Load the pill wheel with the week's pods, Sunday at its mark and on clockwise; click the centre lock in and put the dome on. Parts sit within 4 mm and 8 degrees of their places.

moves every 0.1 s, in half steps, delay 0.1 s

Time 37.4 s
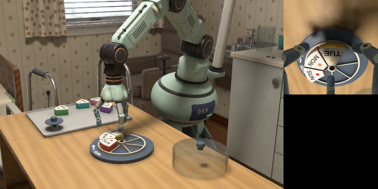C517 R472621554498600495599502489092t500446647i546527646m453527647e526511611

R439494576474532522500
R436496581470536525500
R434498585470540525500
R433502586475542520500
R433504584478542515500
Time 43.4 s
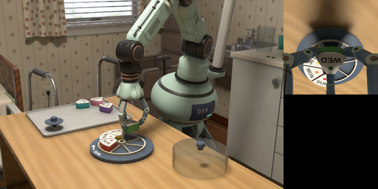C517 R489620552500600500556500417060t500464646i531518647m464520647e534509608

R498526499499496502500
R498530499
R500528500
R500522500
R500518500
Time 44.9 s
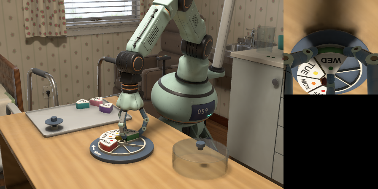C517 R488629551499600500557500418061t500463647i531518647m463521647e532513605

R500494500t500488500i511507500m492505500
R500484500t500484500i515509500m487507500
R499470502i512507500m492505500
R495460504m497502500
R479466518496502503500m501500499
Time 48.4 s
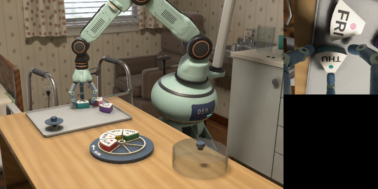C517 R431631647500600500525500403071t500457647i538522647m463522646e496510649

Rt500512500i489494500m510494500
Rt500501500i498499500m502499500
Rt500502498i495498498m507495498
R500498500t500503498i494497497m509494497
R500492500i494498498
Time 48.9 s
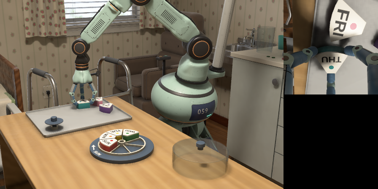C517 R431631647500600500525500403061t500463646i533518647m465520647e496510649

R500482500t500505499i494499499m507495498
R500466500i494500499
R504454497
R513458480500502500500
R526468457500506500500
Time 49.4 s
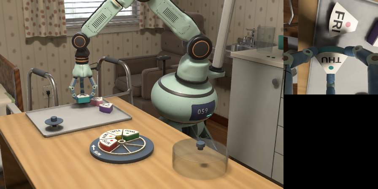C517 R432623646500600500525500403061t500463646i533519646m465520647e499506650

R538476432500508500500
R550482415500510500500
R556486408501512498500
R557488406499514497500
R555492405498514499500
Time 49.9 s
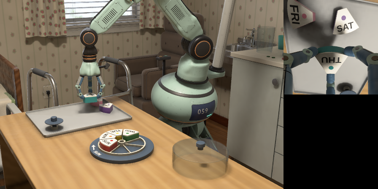C517 R444618626500600501516501401061t500463646i533519646m465520647e510501641

R558494404498514499500
R557494406498514499500
R558494404498514499500
R557496406498514499500
R556498403498514499500
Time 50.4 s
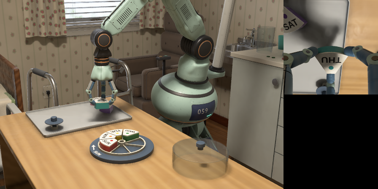C517 R461616600500600501502501400061t500463646i533519646m465520647e521499630

R556498403498514499500t500504499i495500499m508495498
R558498404498514499500
R556500408498514499500
R557502406498514499500
R555502405498512499500
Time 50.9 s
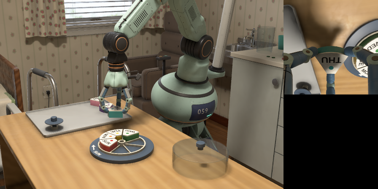C517 R477616574500600501488501401061t500463646i532519646m465520647e530501620

R557504406498512499500
R555506409498514499500
R552506412498514499500
R545508424498512499500
R535510442498512499500
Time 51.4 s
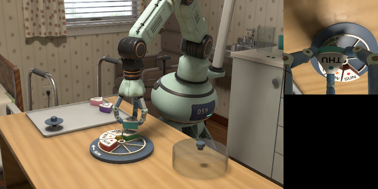C517 R493618547500600501475501403061t500463646i532519646m465520647e536510607

R524512461498510499500
R515512477498506499500
R506506490
R502502497
hold
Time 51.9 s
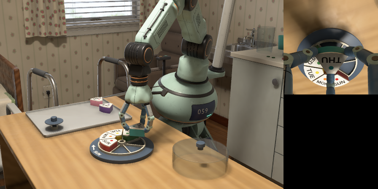C517 R497620541500600500469500405061t500463646i532519646m465520647e537513604

hold
R497512501
R496526503501498503500
R497530501
R500528500
R500522500
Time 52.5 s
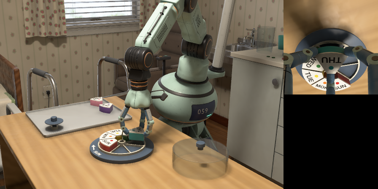C517 R496625541499600501470500405061t500463646i532519646m465520647e537515602

R500518500
R500514500
R500512500
hold
hold
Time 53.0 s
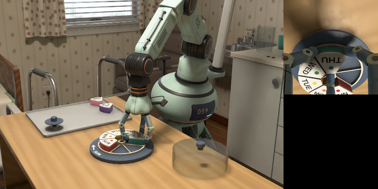C517 R496629542499600501470500405061t500463646i532519646m465520647e536517601

hold
Rt500502500i496500500m507497499
R500498500t500501500i499500500m502499500
Rt500499500i501501500m499500500
Rt500497500i503502500m497501500
R500494500t500495500i504503500m496502500
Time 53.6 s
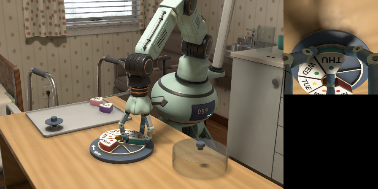C517 R496629542499600501470500405064t500462646i534520647m463521647e536517601

R500484500t500483500i513507500m487508500
R500468500t500486500m491506500
R496458503
R482466520497500501500
R463480541493502505500
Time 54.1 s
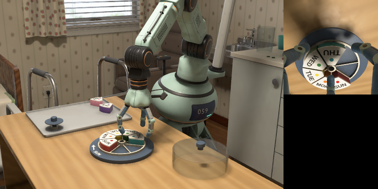C517 R494621543499600499470499405091t500447646i546527647m453527647e537512605

R445490561489502508500
R436494574484502512500
R432496585482502515500
R430498592481502517500
R434500594483504518500
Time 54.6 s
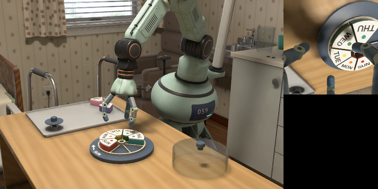C517 R479620561489598486469483406092t500446646i546527647m453527647e534503615

R436500597488504518500
R441502602493504517500
R446504605499504513500
R451504603504504509500
R457504606505504507500
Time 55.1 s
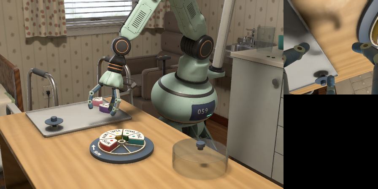C517 R462620588475594478470471409092t500446646i546527647m453527647e530496627

R461506611508504507500
R467506612509504505500
R471508612510504499500
R475508614512506495500
R478510614515504490500
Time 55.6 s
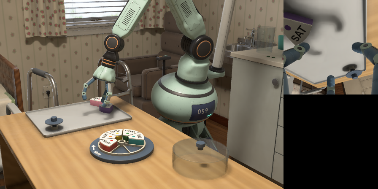C517 R451621622472595486466477409092t500446646i546527647m453527647e522494640

R481510611516504484500
R482512609514504478500
R485512601511504476500
R489514585511504476500
R490514568508502477500
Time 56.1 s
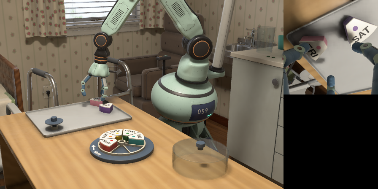C517 R447624650491600497461494408092t500446646i546527647m453527647e510497650

R492512546505502482500
R496512528504502489500
R499508513
hold
hold
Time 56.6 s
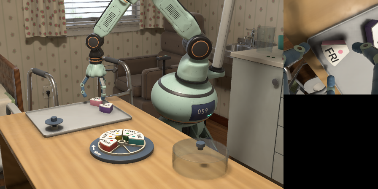C517 R446627657500600500460500409092t500446646i546527647m453527647e505500654

hold
R500520496500504500500t500512500i490494500m510494500
R502534492500508500500
R503524495t500512500i490494500m510494500
R501508498t500512500i490494500m510494500
Rt500512500i489494500m511494500
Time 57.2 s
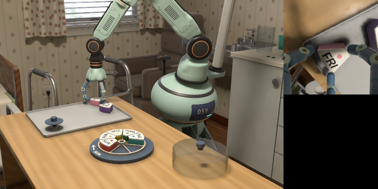C517 R446632656500600500456500410068t500459647i537521647m463522647e503502653

Ri493496500m511494500
Rt500501499i495497499m503499499
R500500500t500503498i492494497m506498497
R500492500i491493497m505499497
R500482500m505500498
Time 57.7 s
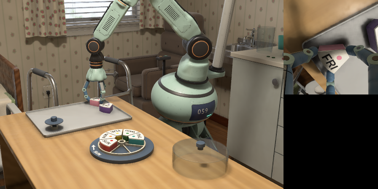C517 R446631656500600500456500410060t500464647i535521647m467518647e503502653

R500466500t500504499i492495498
R502454497500502500500
R509458475500512500500
R518468451500526500500
R526478425500540500500i492494498m505501500
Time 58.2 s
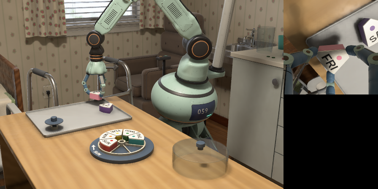C517 R447623654500600500453500412060t500464646i535520647m468518646e508498652

R531484407498552499500
R537486392498562499500
R542488384498570499500
R543490382498572499500
R543492382498572499500
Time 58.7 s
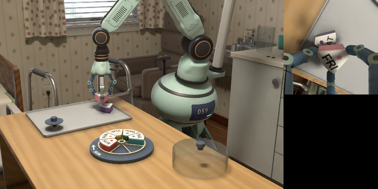C517 R457618628500600501415500447060t500464646i536520647m468519647e519495640

R541494381497572501500
R540496383496570500500
R541496381497572498500
R542498384498572499500
R541498381498572499500
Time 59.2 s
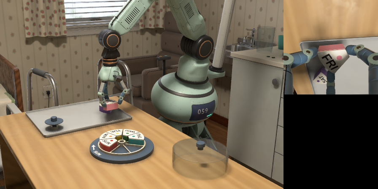C517 R469616596500600501401500512060t500464646i536520647m468519647e527497628

R542498379496572500500
R543500382496572500500
R543502382498572499500
R540504383498572499500
R540504383498574499500
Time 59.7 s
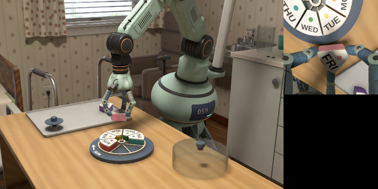C517 R481616564500600501430499572060t500464646i536520647m468519647e532505614

R540506392498572499500
R535508400497570501500
R529508415497568501500
R523510435497560498500
R515512456498544499500
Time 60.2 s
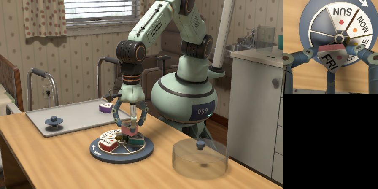C517 R491618535500600501490499600060t500464646i536520647m468519647e534518601

R508510473497532501500
R505506487497518501500
hold
hold
R499500502
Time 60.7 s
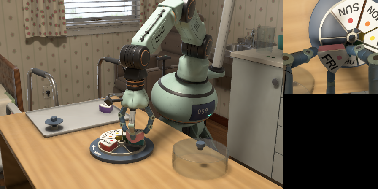C517 R493620529500600500516500599060t500464646i536520647m468519647e534523598

hold
R497504498500502500500
R495510497501506498500
R495522497
R498532499
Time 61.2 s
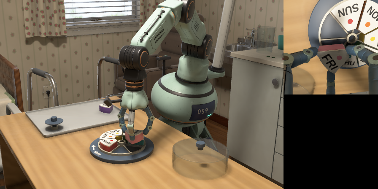C517 R493621528500600500518500598060t500464646i536520647m468519647e533524597

R500530500
R500524500
R500520500
R500516500
hold
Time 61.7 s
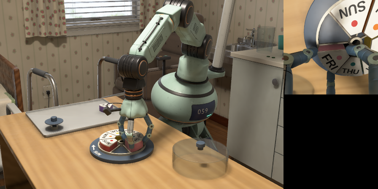C517 R492629528501600500519500598060t500464646i536520647m468519647e532528595

R500502500
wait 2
Rt500502500i495497499m502501500
Rt500499500i500500501m501500500
Rt500498500i502501500m498501500
R500498500t500496500i503502500m496502500
R500492500t500488500i508505499m490506500
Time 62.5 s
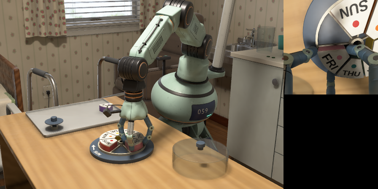C517 R492629528501600500519500598062t500463646i537521648m468519647e532528595

R500484500t500484500i512507499m487508500
R500470500i507505500
R498458503499500502500t500494500i503502500
R485464523496498503500
R467478546492494507500
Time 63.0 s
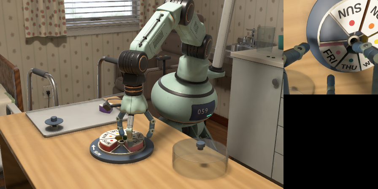C517 R492623528500600500519500598091t500446646i547527647m454527647e533525597

R454488566485490510500
R445494582481486514500
R442496591479486521500
R445498595479484525500
R450502598484484525500
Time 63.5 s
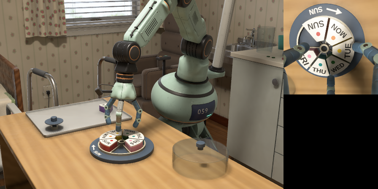C517 R479620547490598484508517598092t500446647i547527647m454527647e533508610

R455504601489484524500
R461504602496486519500
R466504605505486516500
R472506603508484514500
R475508605512484511500
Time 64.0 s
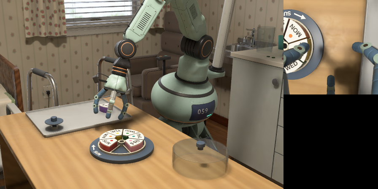C517 R467620574474593473489525596092t500446647i547527647m454527647e532498623

R479508607514486508500
R484508606516486504500
R487510605520484497500
R489510606524484490500
R490512604524486481500
